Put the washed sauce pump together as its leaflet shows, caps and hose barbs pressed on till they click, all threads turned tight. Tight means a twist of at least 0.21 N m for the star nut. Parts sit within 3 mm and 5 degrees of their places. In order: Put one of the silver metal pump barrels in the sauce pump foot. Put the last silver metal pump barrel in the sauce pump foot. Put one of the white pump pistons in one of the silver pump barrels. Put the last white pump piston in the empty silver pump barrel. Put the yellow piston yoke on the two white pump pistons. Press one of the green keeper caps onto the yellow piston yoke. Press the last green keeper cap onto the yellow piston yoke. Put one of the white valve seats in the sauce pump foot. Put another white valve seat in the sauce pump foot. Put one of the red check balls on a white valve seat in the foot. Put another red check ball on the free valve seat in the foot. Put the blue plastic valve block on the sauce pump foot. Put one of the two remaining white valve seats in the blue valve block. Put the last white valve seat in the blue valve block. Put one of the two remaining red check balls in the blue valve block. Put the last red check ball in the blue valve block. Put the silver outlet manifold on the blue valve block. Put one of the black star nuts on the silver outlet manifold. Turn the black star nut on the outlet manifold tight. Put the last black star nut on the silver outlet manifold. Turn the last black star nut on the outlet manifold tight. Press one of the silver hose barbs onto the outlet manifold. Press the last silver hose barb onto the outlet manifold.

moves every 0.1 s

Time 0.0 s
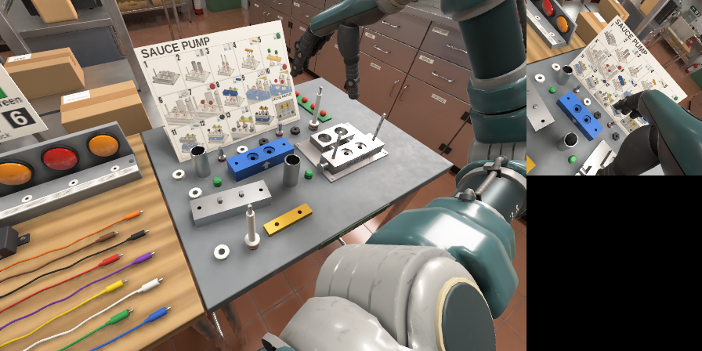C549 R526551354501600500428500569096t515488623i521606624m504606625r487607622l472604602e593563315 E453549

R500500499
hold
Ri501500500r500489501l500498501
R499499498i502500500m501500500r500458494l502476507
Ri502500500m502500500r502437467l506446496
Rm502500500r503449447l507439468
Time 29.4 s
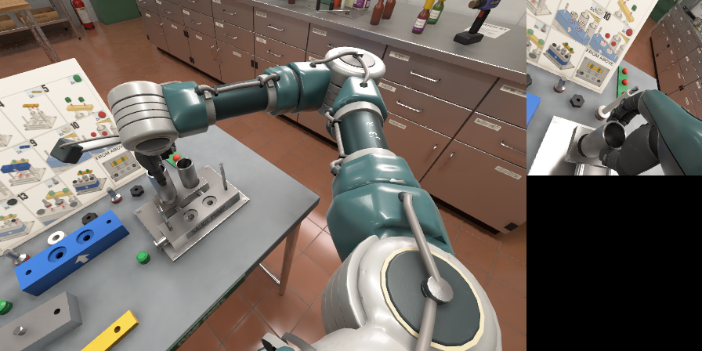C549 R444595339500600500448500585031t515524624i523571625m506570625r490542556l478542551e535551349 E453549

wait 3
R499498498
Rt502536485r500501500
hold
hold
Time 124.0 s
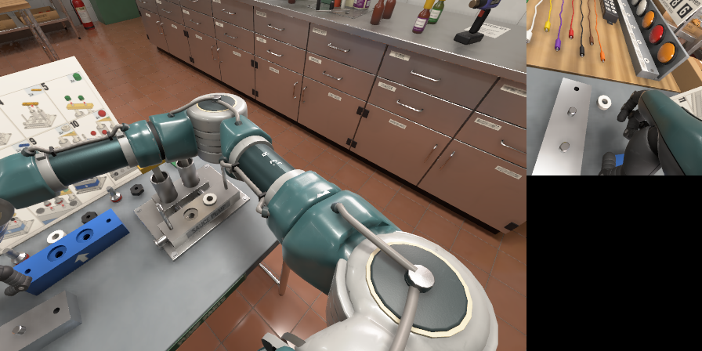C549 R388608279505599491404502471029t516516607i516577608m506544574r490540566l479539560e479564335 E453549

R461517474497500501500
R467514478497501501500
R475511482
R483507487499500501500
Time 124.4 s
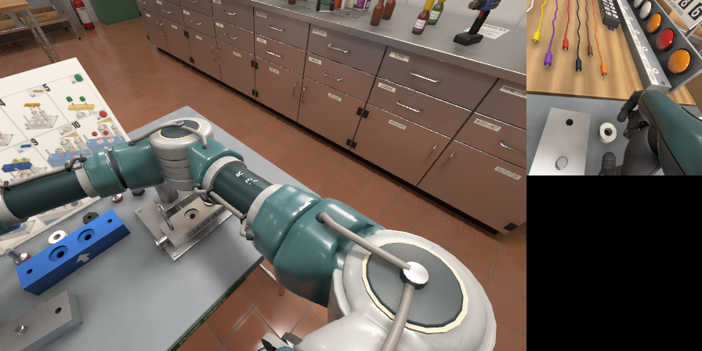C549 R375615270505599487404501471029t516516607i516577608m506544574r490540566l479539560e468568325 E453549

R490504492499500501500
hold
hold
hold
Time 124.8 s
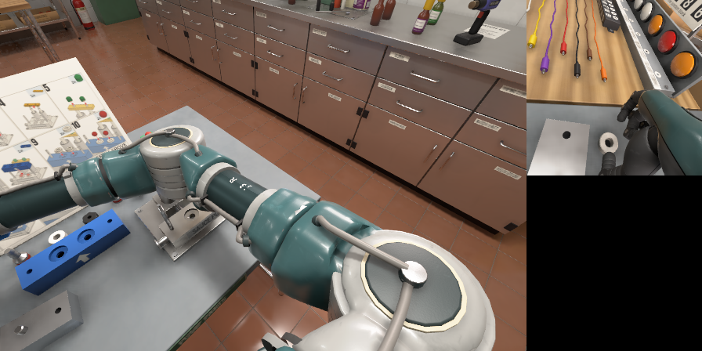C549 R372616268504599486404500471029t516516607i516577608m506544574r490540566l479539560e466569323 E453549

R500500499
R500501499t500502500
R500505501i500499500
R499509503
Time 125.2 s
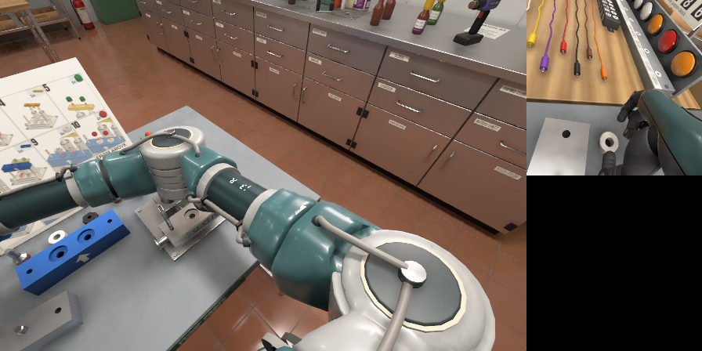C549 R372617269504599486404500471027t516518607i516577608m506544574r490540566l479539560e466570323 E453549

R499513504
R499515502
R500514500
R500511499
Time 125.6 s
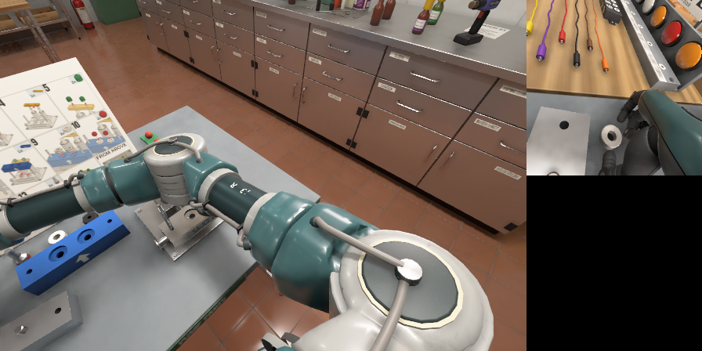C549 R371623270504599486404500471027t516518607i516576608m506544574r490540566l479539560e466573322 E453549

R501505499
R501502499
hold
Rt500502500i500498500
Rt501507499i501492500
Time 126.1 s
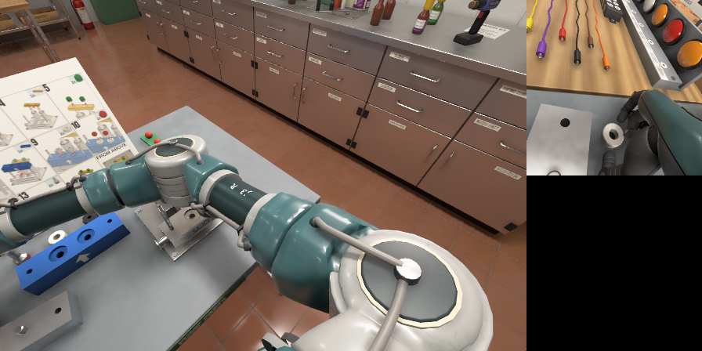C549 R371624270504599486404500471026t516519607i516576608m506544574r490540566l479539560e466574322 E453549

Rt501511499i501488500
Ri501488500
Rt501506500i501495500
Rt500495499i501499498
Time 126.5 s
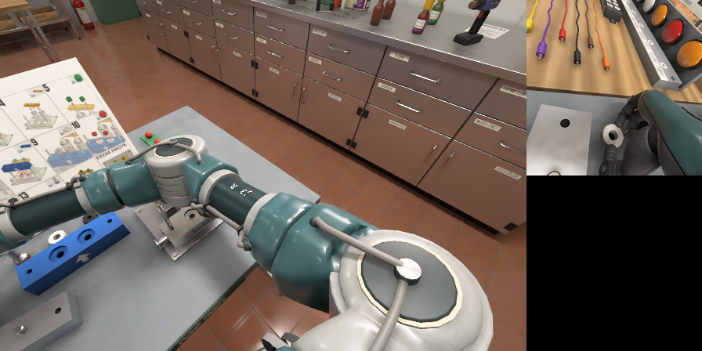C549 R371623270504599486404500471015t517526607i517567609m506544574r490540566l479539560e466574322 E453549

Rt500498498i501496497m500500498r500500498l500500498
Rt500501498i501494497m500500497r500500497
R501499499i500496499m500500497l501500497
R505493502501501500500t500506499i500495499m500500497r500500497
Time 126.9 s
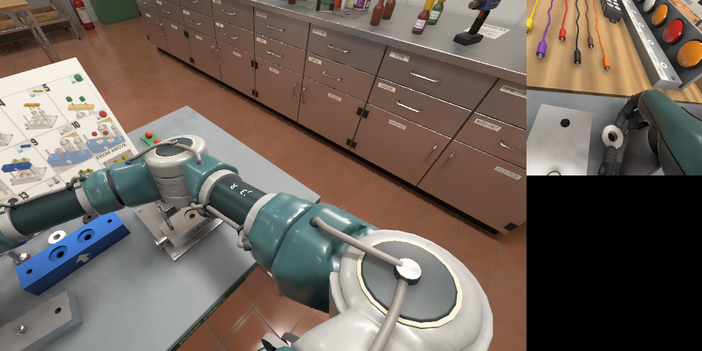C549 R371624270504599486404500471016t517524606i518566607m506544571r490540563l479539557e466574322 E453549

R511486506501502500500t500506498i501493498m500500497r500500497l501500498e508491511
R522479514500504500500m500500497l500500498e519486522
R533475520500505500500i501492497m500500497r500500497l500500498
R541474525500507500500
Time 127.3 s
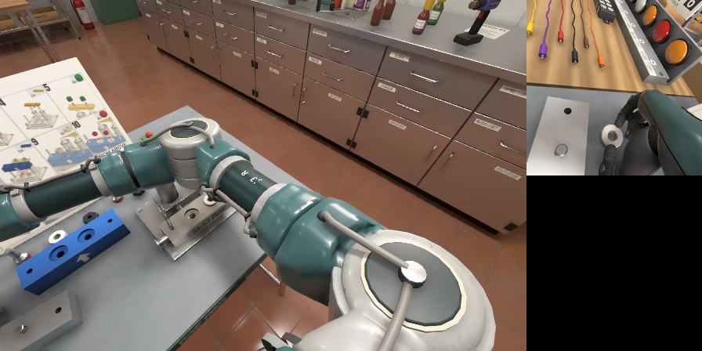C549 R377618274503599486403500475015t517525607i517566608m506544568r490540561l479540555e474569330 E453549

R544474526500507500500m500500497r500501497l500501498
R545474527500507500500
R546474527501507499500m500500497r500501498l500501498e543484525
R546474526500508499500e546482523
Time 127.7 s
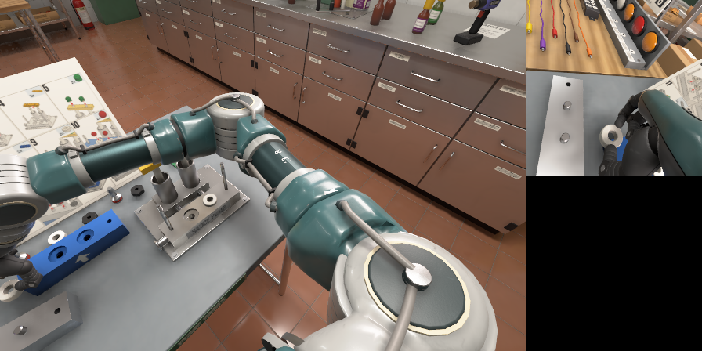C549 R397606286501599486401499486015t517525607i517566608m506544565r490541558l479541553e491564341 E453549

R546474526500508499500
R546475527500507499500m500501499r499501499l500501499
R545475527500507499500
R545475527500507499500
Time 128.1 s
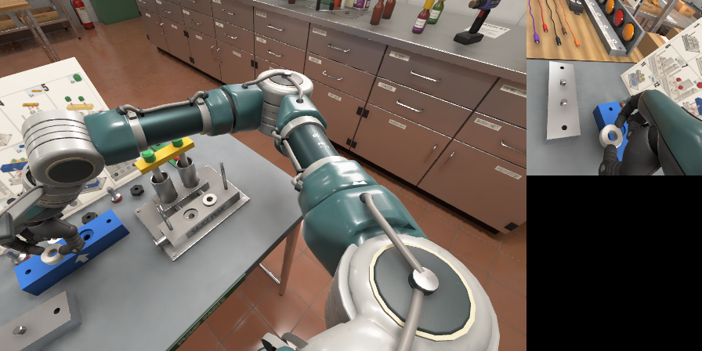C549 R415596297500599486400499497015t517525607i517566608m506545563r490542556l478542551e510558348 E453549

R546474527501507499500
R546474527501507499500e555486503
R546474526500508499500
R545474526500508500500
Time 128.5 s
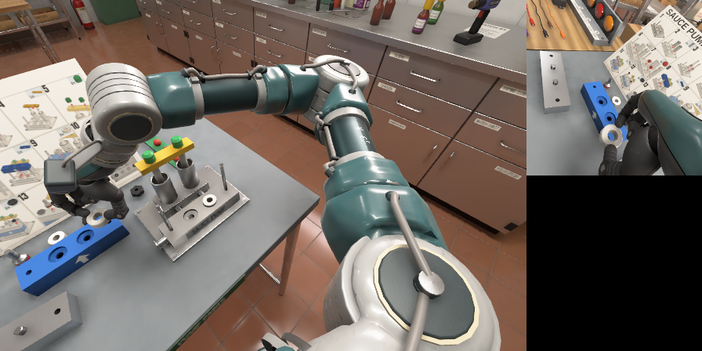C549 R431587307498599486400499507015t517525607i517566608m506545563r490542556l478542551e532553349 E453549

R546477527500507499500
R547484528500507499500
R547495528500508499500
R538516523500507499500
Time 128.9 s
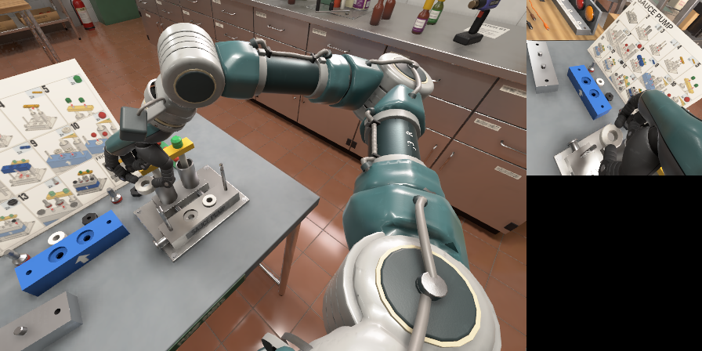C549 R450580318497599486402499518015t517525607i517566608m506545563r490542556l478542551e555552344 E453549

R527537516500505499500
R513551508
R505553503
R501547500501500500500
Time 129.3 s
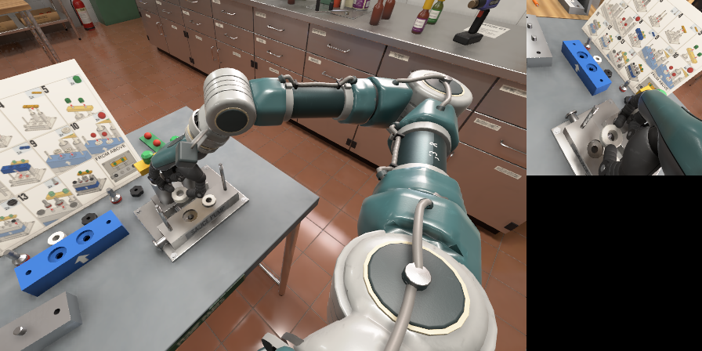C549 R459597324497599486403500523015t517525607i517566608m506545563r490542556l478542551e566556339 E453549

R500540499
R500529499
R500519499
R500509499
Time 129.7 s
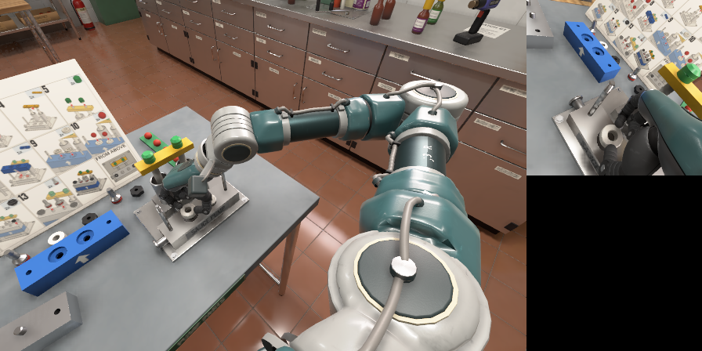C549 R459610324497599486403500523015t517525607i517566608m506545563r490542556l478542551e567559338 E453549

R500503498
hold
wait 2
R500500499
R500500500499500499500
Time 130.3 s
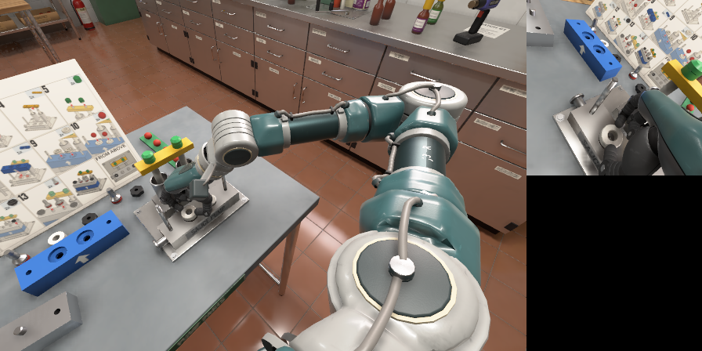C549 R459611324496599486403500523015t517525607i517566608m506545563r490542556l478542551e567560338 E453549

R499501500
R499501500499500499500
R499501499499500499500
R499501499498500499500
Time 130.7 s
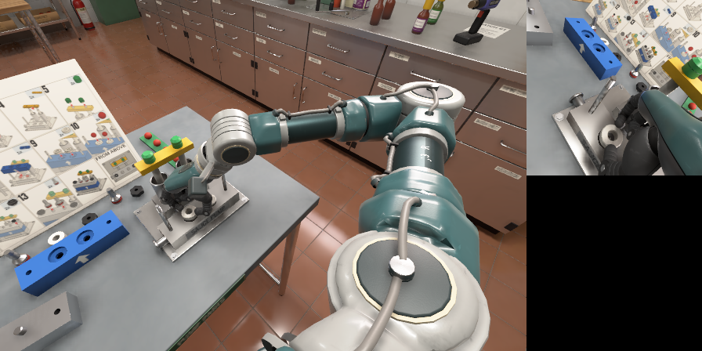C549 R459612325498599485403502523015t517525607i517566608m506545563r490542556l478542551e566560339 E453549

R499501499
R499501500499500500500
R500501499499500499500
R500502499
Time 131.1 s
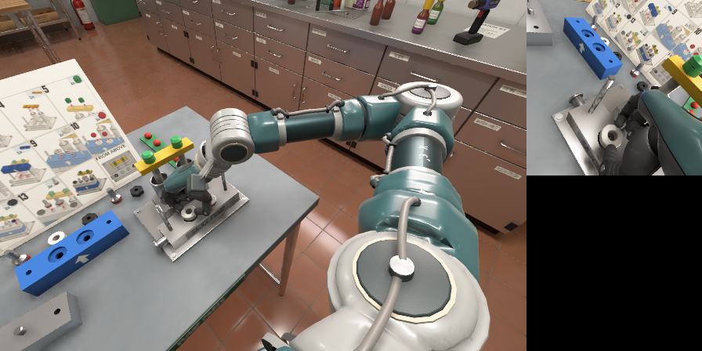C549 R459612325498598483403503523015t517525607i517566608m506545563r490542556l478542551e565560339 E453549

R500502499
R499503499
R500503498
R500503498
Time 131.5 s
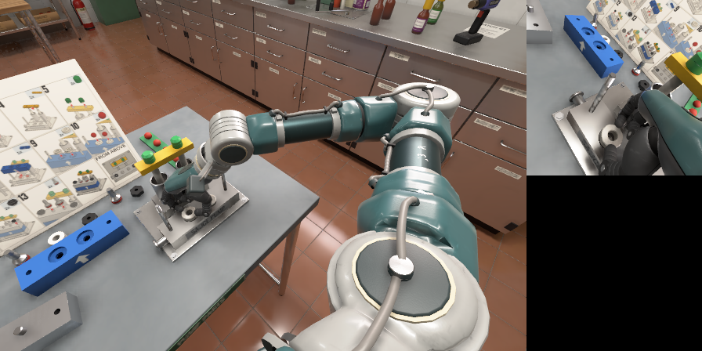C549 R459614325499598482403504523015t517525607i517566608m506545563r490542556l478542551e565560339 E453549

R500502499
R500502499
R500503499t499504498r500501499
R500503498
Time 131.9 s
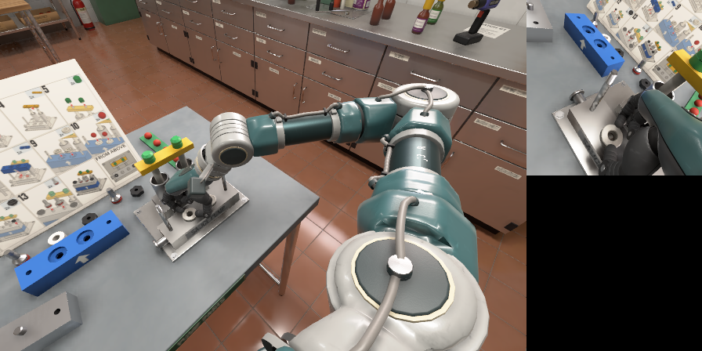C549 R459615325499598482403504523015t517525607i517566608m506545563r490542556l478542551e565561339 E453549

R500503499
R500499499
R500499499
hold
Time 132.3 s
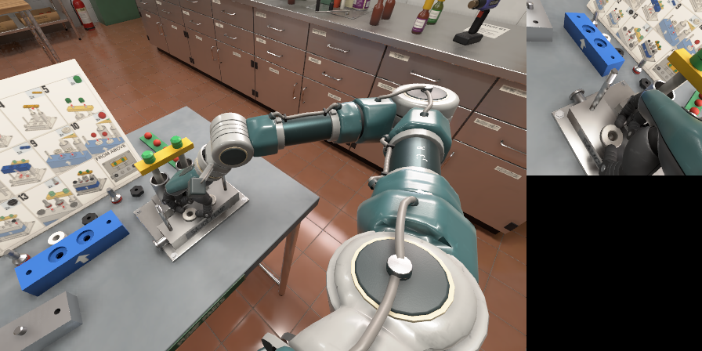C549 R459615325499598482403504523015t517525607i517566608m506545563r490543556l478542551e565561339 E453549

R500500498
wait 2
Rt499503498i501493497
Rt500501499i501497499
Rt500499500i500501500
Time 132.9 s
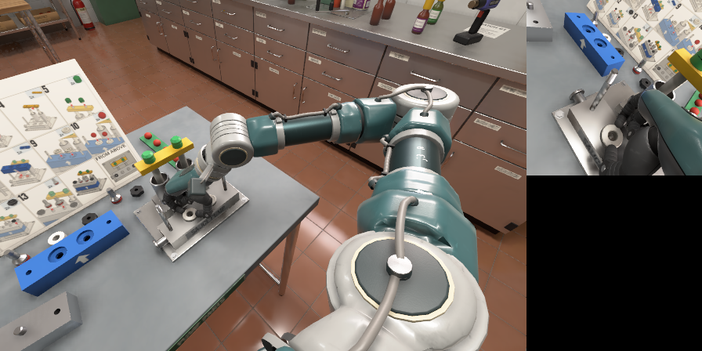C549 R459615325499598482403504523015t517525607i517566608m506545563r490543556l478542551e565561339 E453549

Rt500498500
Rt500497500i500502500
Rt500497500i500503500
Rt499495500i499506500m500500501r500500501l500500501
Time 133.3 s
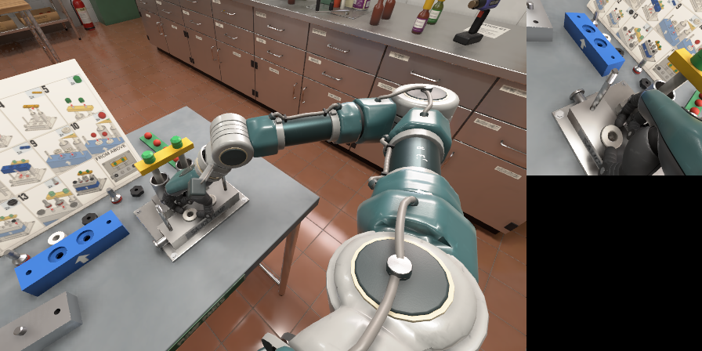C549 R459615325499598482403504523019t517523607i517569608m506545563r490543556l478542551e565561339 E453549

Ri499507499m500499505r500500503l501498503
Ri499506499m500500506r500499504l501498505
Rt500499500m500500506r500498507l500499503
R500499499i500501500m500500506r500499504l500500502
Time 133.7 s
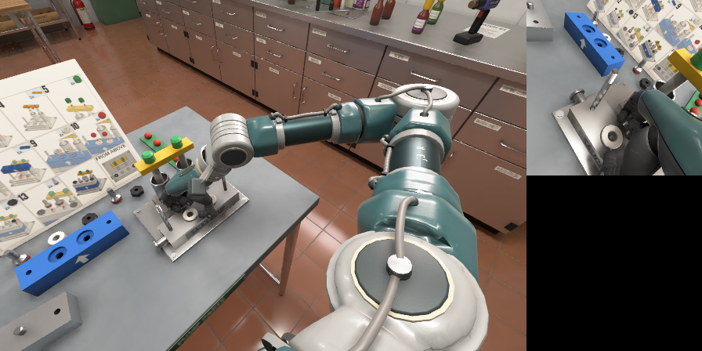C549 R459615325499598482403504523026t516519607i516576607m506544569r490541561l478540555e565561339 E453549

R500491498i500499500m500499505r500501503l500500502
R500481498r500500502
R500467498r500500502l500500502
R500456498m500500501l500500502
